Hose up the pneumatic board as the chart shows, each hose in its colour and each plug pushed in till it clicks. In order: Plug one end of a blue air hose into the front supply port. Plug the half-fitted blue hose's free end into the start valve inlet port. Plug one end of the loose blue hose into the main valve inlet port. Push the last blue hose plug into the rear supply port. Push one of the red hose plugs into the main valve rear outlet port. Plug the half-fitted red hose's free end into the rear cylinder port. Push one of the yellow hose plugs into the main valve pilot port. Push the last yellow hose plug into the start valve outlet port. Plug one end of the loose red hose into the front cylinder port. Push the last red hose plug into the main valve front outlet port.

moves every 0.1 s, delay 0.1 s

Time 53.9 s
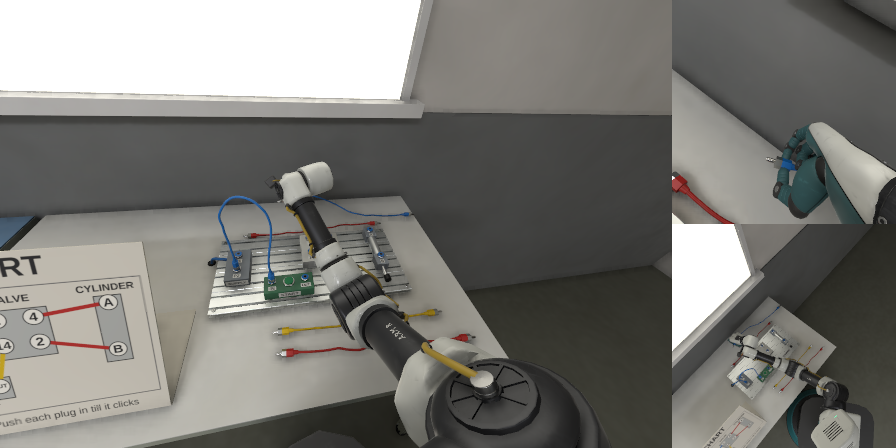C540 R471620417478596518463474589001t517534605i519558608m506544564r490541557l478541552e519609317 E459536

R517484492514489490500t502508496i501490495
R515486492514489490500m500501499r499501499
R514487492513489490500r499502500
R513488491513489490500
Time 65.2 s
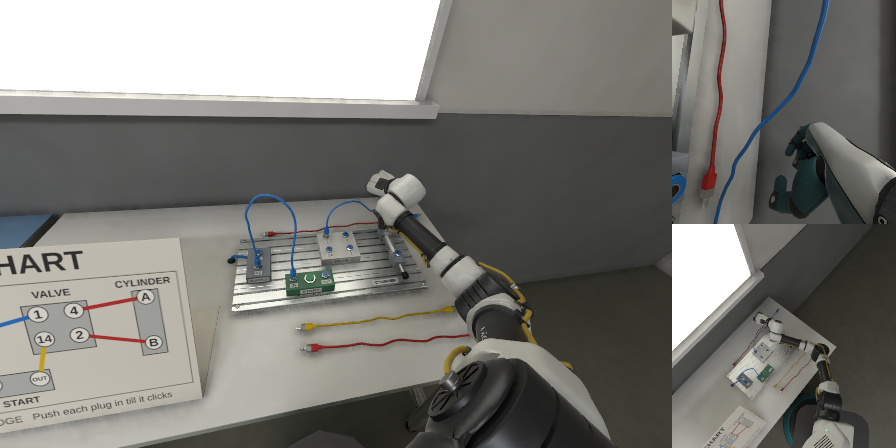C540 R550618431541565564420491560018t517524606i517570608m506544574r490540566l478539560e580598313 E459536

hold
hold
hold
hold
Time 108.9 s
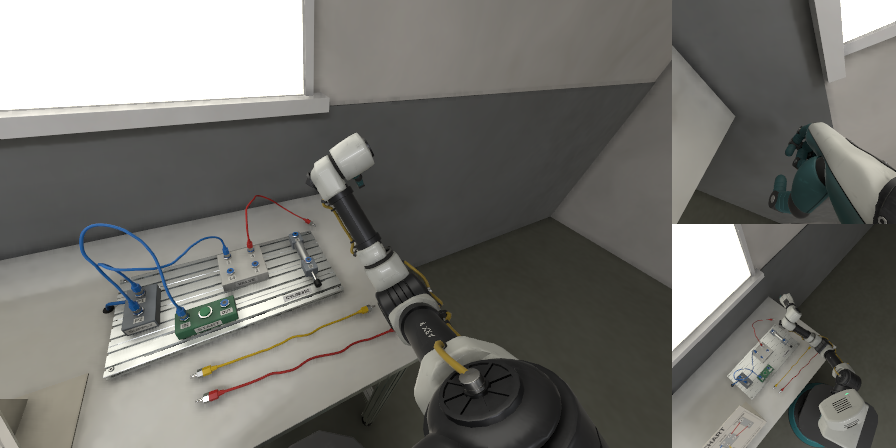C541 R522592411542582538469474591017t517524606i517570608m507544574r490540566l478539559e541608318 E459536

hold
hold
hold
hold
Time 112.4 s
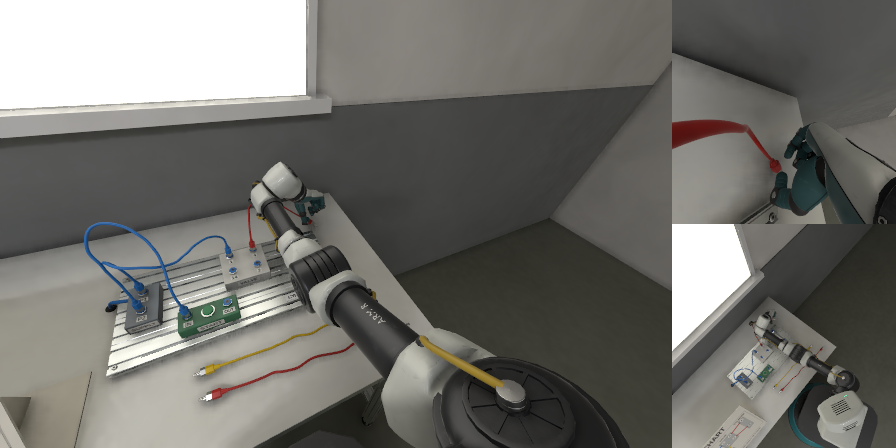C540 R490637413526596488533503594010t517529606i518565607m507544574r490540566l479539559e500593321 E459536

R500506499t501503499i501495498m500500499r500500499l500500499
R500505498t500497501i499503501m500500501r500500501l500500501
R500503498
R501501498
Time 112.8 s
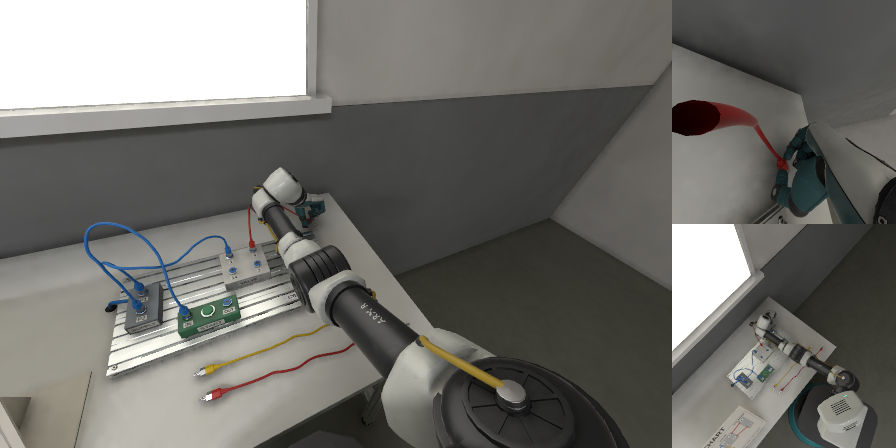C540 R490640413526596488533503594006t518531605i518562606m507544573r490540566l479539559e500593321 E459536

Ri500501501
hold
R500498498t500505500i500496500
Ri500495500
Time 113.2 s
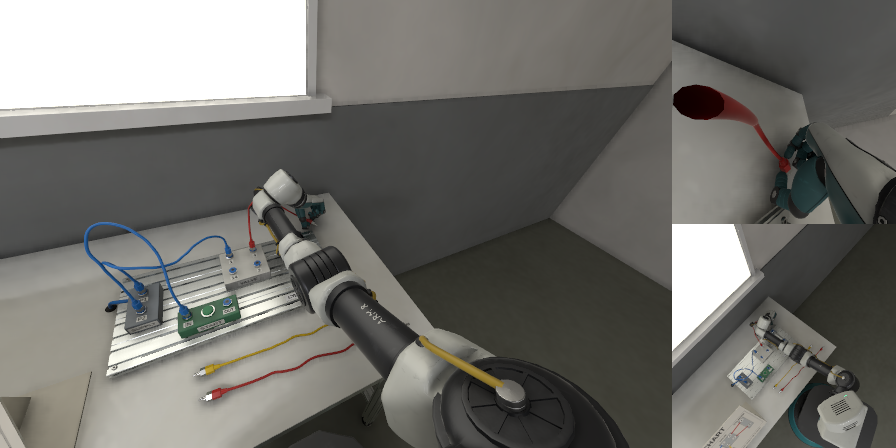C540 R490641413526596488533503594011t517529606i518565608m507544574r490540567l478539560e500593321 E459536

Ri500495500
Ri500495500
Rt501501498i501496498r500500499
Rt501510494i502489493m500500497r500500497l501500498
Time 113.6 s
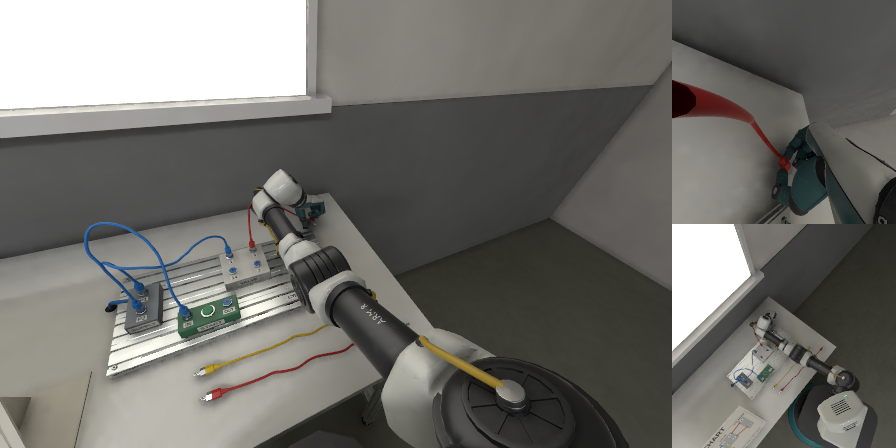C540 R490641413526596488533503594004t517533607i518561608m507544574r490540567l478539560e500593321 E459536

Rt502518489i504483488
Rt502520489i504482488m500500497r500500497l501500497
R500495498t502521489i504480487m500500497r500500497l501500497
R500483497500499503500t502519490i504481488m500500497r500500497
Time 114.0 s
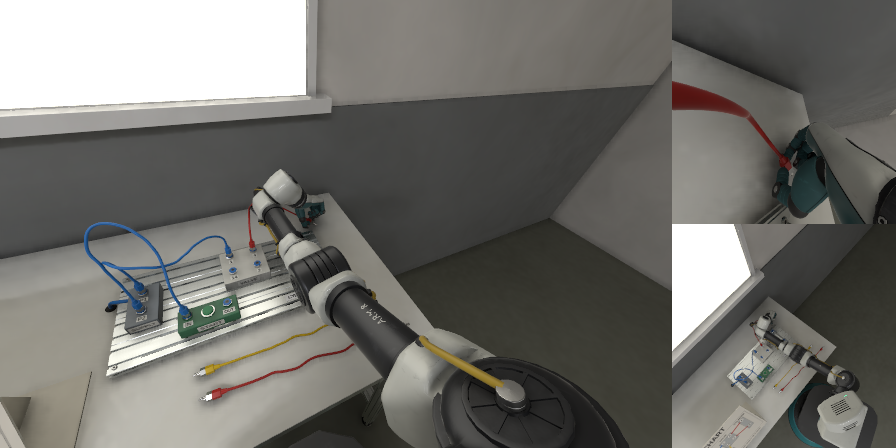C540 R490641413526596488533503594002t518534605i518559607m507544571r490540564l479539558e500593321 E459536

R500471496501498506500t501514493i503484491m500500497r500500497l500500498
R500469491501496511500t501509496i502488494m500500497r500500497l500500498
R498474486500494515500m500500497l500500498
R497479484500492518500t501510495i502487493m500500497r500501497l500501498
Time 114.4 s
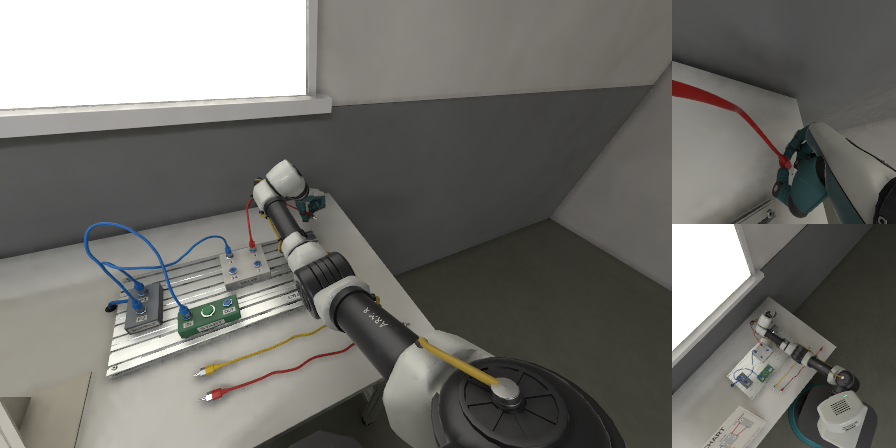C540 R490633412519598490530504595002t518535605i519560608m507544568r490540560l479539555e503598320 E459536

R496482485501492519500t502513494i502485491m500500497l500501498
R497486485501492519500t502515492i502484489m500500497
R497487485500492519500t502517491i504482488m500501498r500501499l500501499
R497488485500491519500t502519489i505480486l500501499
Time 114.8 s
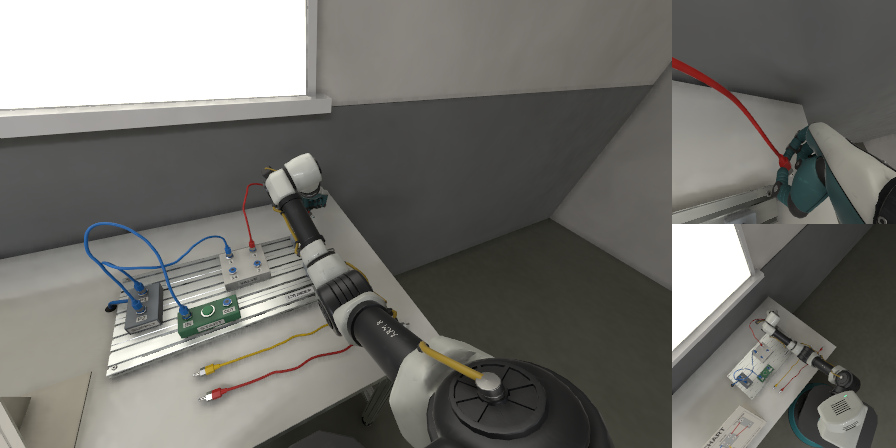C540 R488627407498600492520509598002t518534606i518559608m507544564r490541557l479540552e514607317 E459536

R496488485500491519500t502520488i504479485r499501499
R497489485500492520500r499501499l500501499
R497489486500492520500
R497490486500492520500
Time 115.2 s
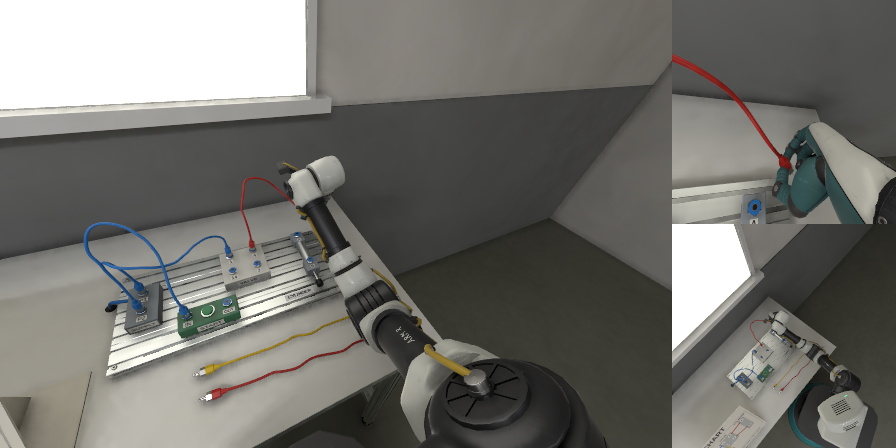C540 R485622401471595490503511599002t518535605i519559608m507545563r490542556l478541551e529612316 E459536

R496491486500492520500
R496492486500492520500
R496492486500492520500
R497493487500493519500
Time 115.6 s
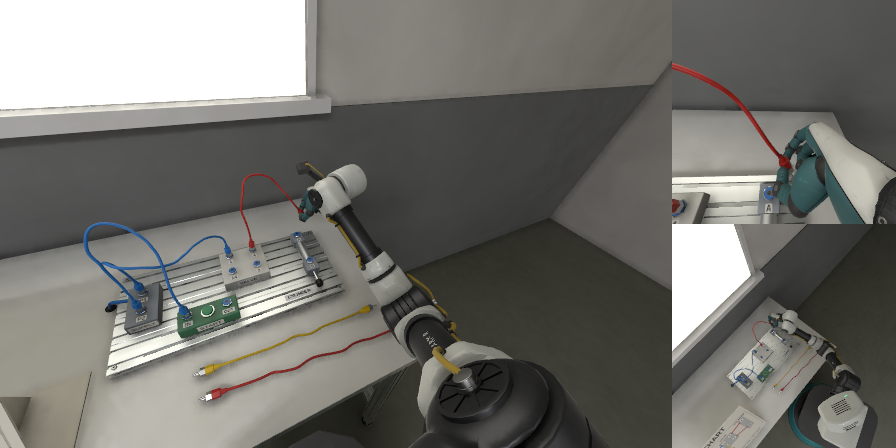C540 R482619395448584486489509599002t518535605i519559608m507545563r490542556l478542551e547613314 E459536

R497494488501493517500
R497495489501494515500
R497496490500495514500
R497501491500495512500
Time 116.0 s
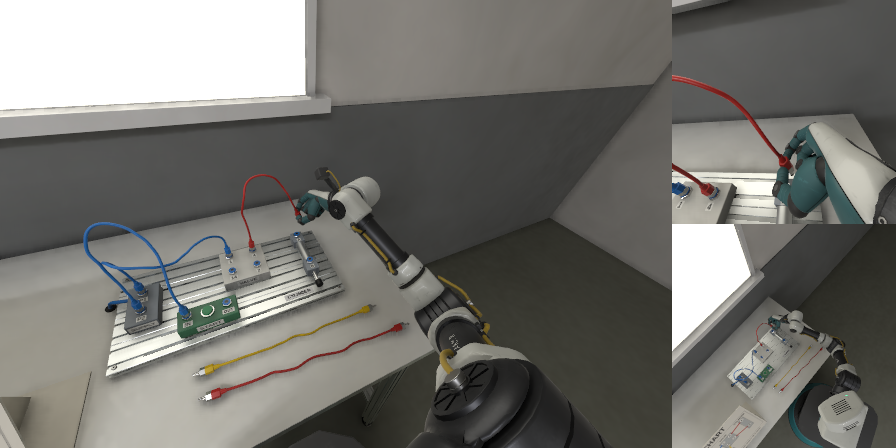C540 R480617391434572482479505598002t518535605i519559608m507545563r490542556l478542551e562610312 E459536

R497505492500496510500
R499509495500497507500
R500511497500499505500
R500508499500499503500
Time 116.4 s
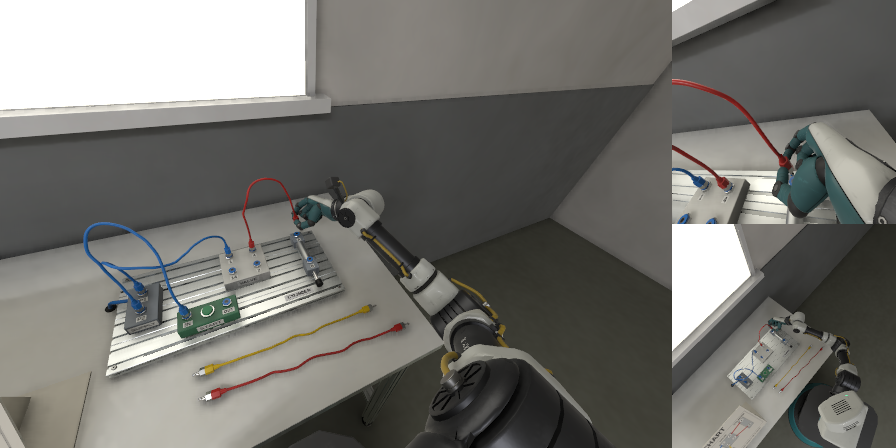C540 R479618388424561477472501596002t518535605i519559608m507545563r490542556l478542551e568609310 E459536

hold
hold
hold
R500500498500500502500t503521488i505478483r500501500
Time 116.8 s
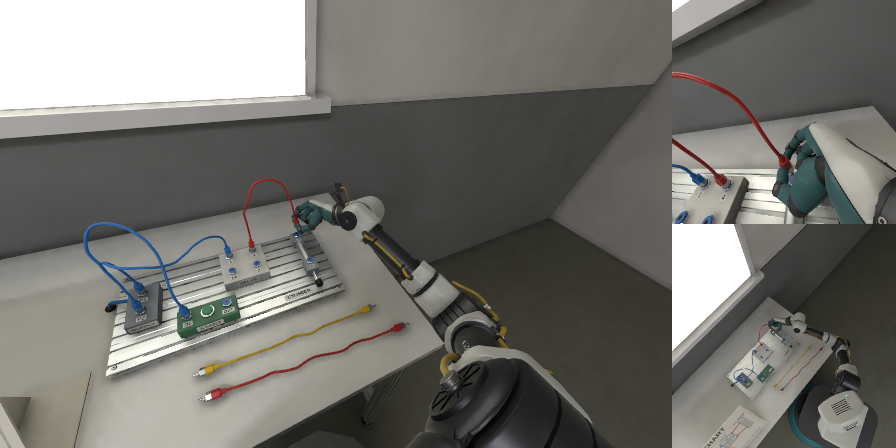C540 R479621388423559476471500596002t518535605i519559608m507545563r490542556l478542551e568609309 E459536

R500502498500500505500t503522487i505477482
R500503498500500506500
R500502499500500506500
R500502499500500505500
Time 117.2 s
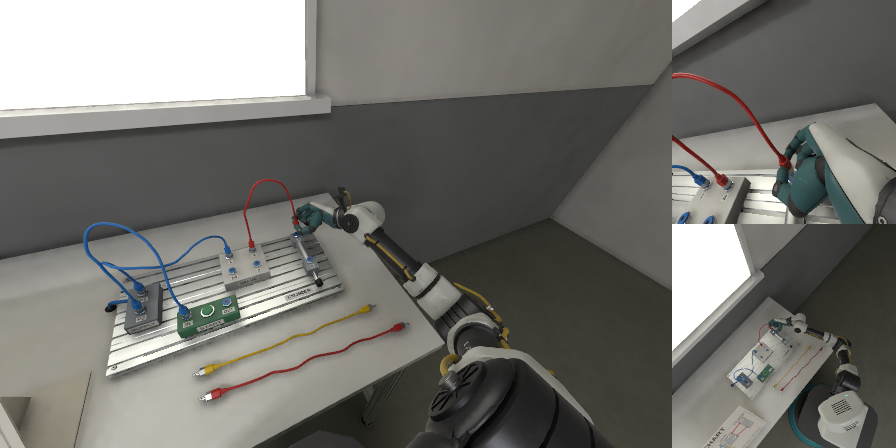C540 R479622387419554476471499596002t518535605i518559608m507545563r490543556l478542551e569609308 E459536

R500501498500500504500
R500500498500500503500
R500500498501500503500
R500502499
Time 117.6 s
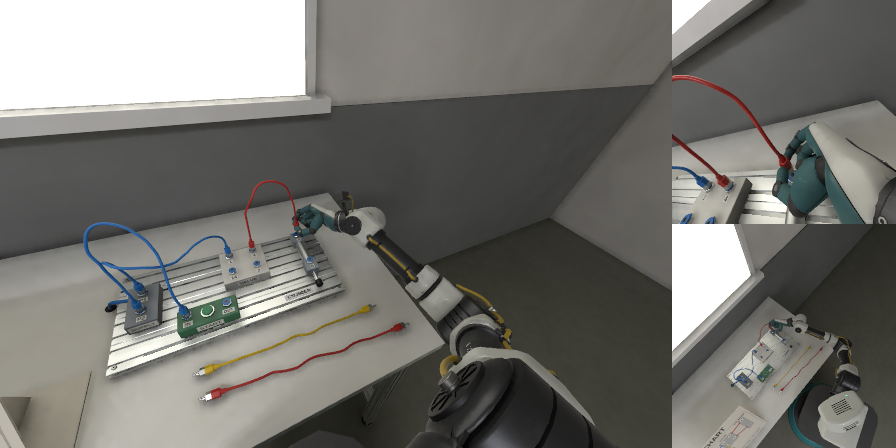C540 R479623387417550476471497596002t518535605i518559608m507545563r490543556l478542551e570609307 E459536

R500503499
R500503498
R500504498
R500507498
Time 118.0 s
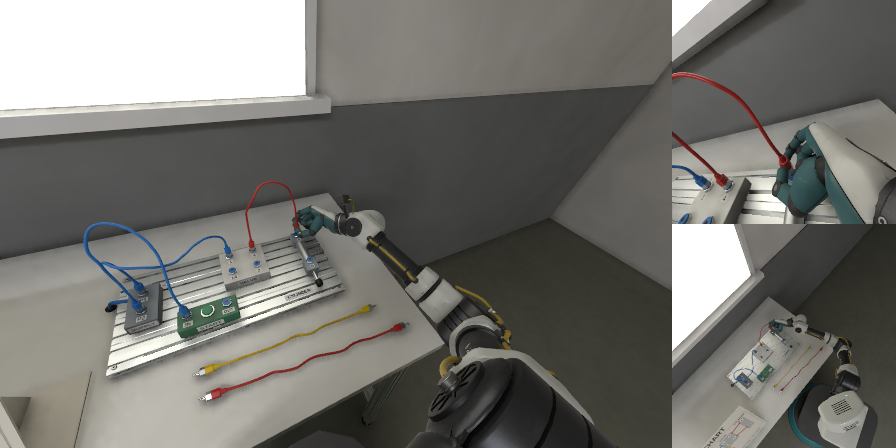C540 R479625387416548476471496596002t519535605i518559608m507545563r490543556l478542551e570610307 E459536

R500508498
R501509497
R501508497i506477481
R501510497
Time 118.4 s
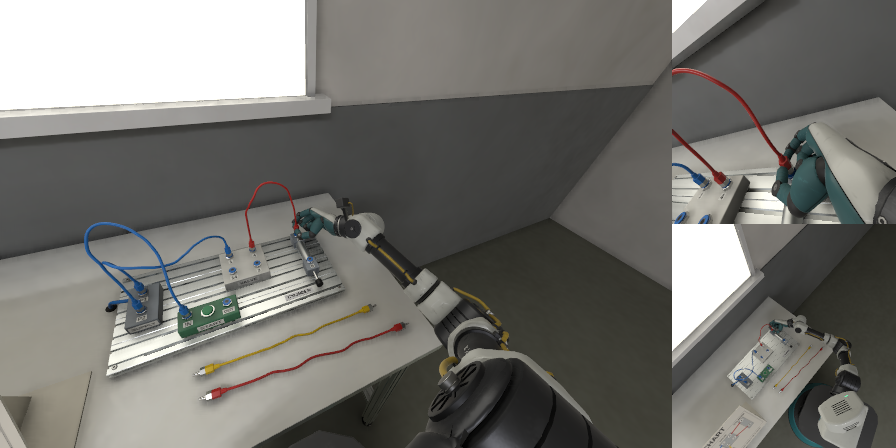C540 R478626388415548477471495596002t519535605i518559608m507545563r490543556l478542551e570611307 E459536

R501512497
R501513497
R502513496t501522487i505477484
R501511496
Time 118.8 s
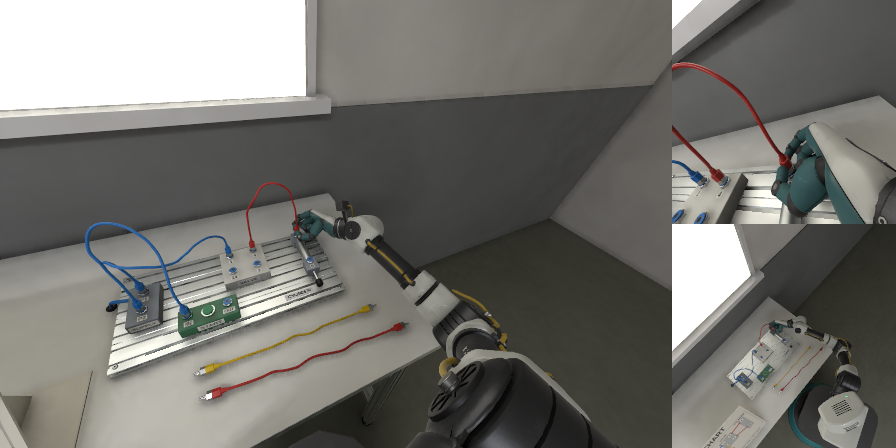C540 R478628388415548477471495595001t520536604i518559607m507545563r490543556l478542551e569612307 E459536

R502513496
hold
hold
hold
R501504498t500511495i502487493
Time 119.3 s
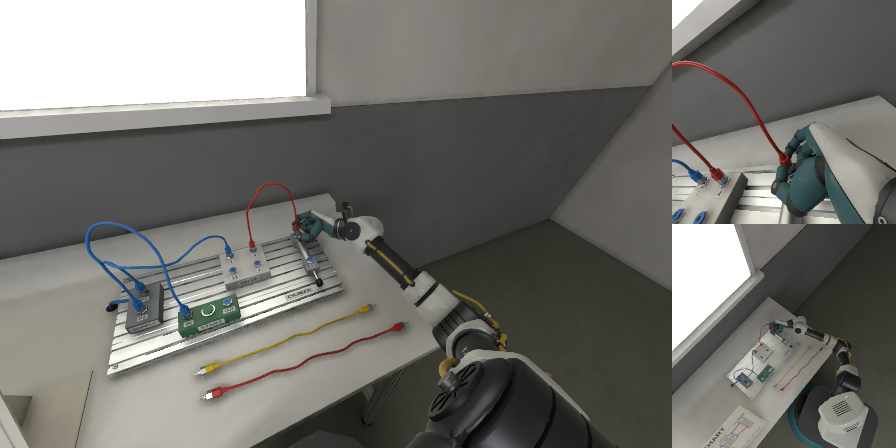C540 R478628388415548477471494595001t520536603i519559607m507545563r490543556l478542551e569612307 E459536

R500498499t500500501i500499500
R500497499t500498500i500501500
Rt500496500i500503500
R499498498t499492500i499507499m500499503r500499502l500499501
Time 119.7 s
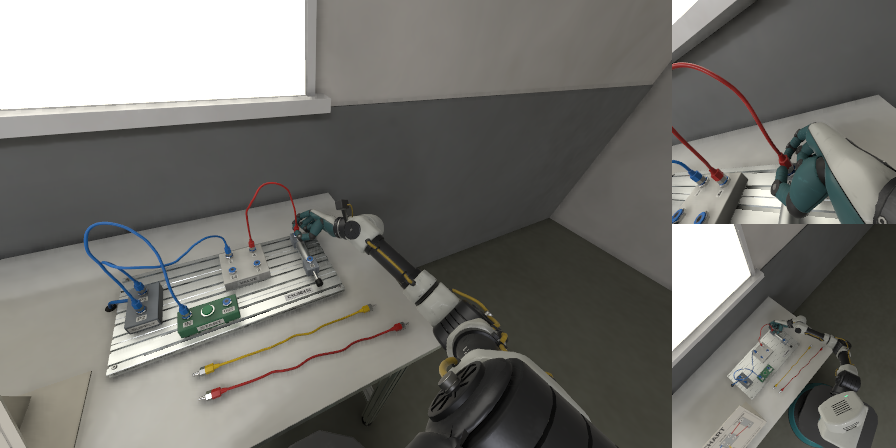C540 R478628387416549476471496596003t520535604i519561608m507545563r490543556l478542551e569611306 E459536

Rt498490502i499508500m500499507r500500504l501497503
Rt498494502i499505500m500498507r500499504l500499504
R501496498t498497501i499503500m500499507r500498506l501499503
R508486501t498499501m499500505r500498505l501499506
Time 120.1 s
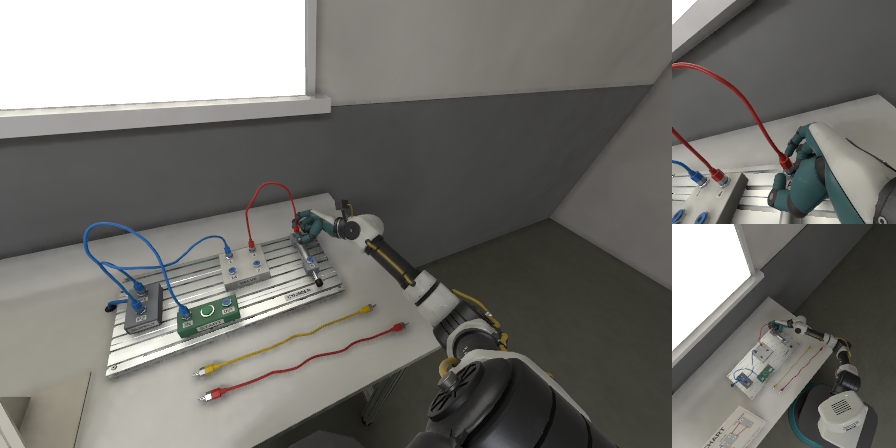C540 R478628387416548476471496596016t519525606i518569607m507543569r490542559l478540553e569611306 E459536

R515474502501499499500r500499505
R515461495504497497500r500500502
R508455484506495495500m500500501r500500501
R499458470509492492500r500500501
